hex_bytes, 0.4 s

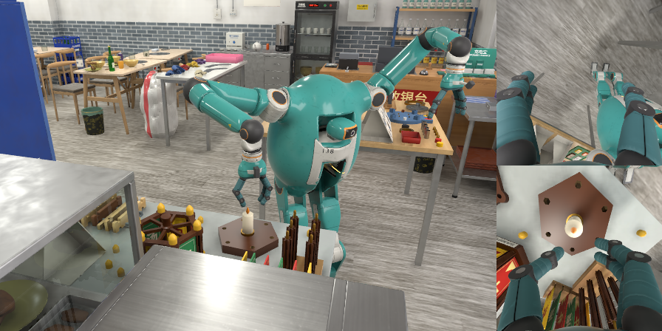R 15 593 1107, 2 100 2, 94 -2 35, 46, tips 0 -32 146, 12 31 147, -12 31 146. L 735 386 1413, 0 100 0, -93 0 -38, 126, tips 0 75 145, 12 -74 147, -12 -74 147. Base. Camera 756, 0 39 92, 100 0 0

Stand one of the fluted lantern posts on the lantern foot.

4BF96A5BD810802875C0D80088E7E880079C7F480079E7F4800800800800800800000800800800800800800800800800800800800
